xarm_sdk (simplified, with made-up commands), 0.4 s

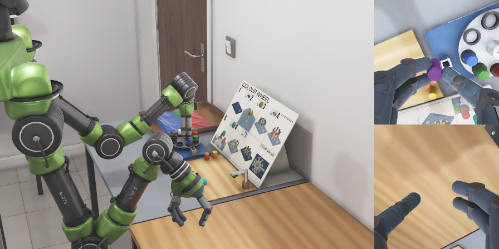R 446 -324 142, 9 1 -100, -77 64 -7, 40, tips 0 -29 145, 12 27 146, -12 28 147. L 663 278 115, 0 0 -100, 44 90 0, 11, tips 0 14 146, 12 -14 147, -12 -13 147. Base. Camera 15 -1468 972, 32 86 -40, 93 -36 -2
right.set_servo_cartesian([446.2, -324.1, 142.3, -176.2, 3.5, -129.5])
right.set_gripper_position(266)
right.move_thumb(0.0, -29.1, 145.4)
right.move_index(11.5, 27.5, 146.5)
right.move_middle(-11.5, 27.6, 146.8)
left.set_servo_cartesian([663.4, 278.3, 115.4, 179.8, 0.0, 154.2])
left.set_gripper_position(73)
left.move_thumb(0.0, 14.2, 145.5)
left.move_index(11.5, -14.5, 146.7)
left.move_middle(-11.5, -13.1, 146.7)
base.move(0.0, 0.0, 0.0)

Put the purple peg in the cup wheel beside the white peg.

right.set_servo_cartesian([446.2, -324.1, 142.3, -176.3, 3.6, -129.5])
right.move_thumb(0.0, -28.8, 145.4)
right.move_index(11.5, 26.9, 146.4)
right.move_middle(-11.5, 27.1, 146.7)
left.set_servo_cartesian([659.5, 361.1, 111.4, 179.4, 0.0, 155.7])
left.set_gripper_position(0)
left.move_thumb(0.0, 8.3, 143.6)
left.move_index(11.5, -10.3, 145.4)
left.move_middle(-11.5, -9.3, 145.5)
base.move(0.0, 0.1, 0.0)
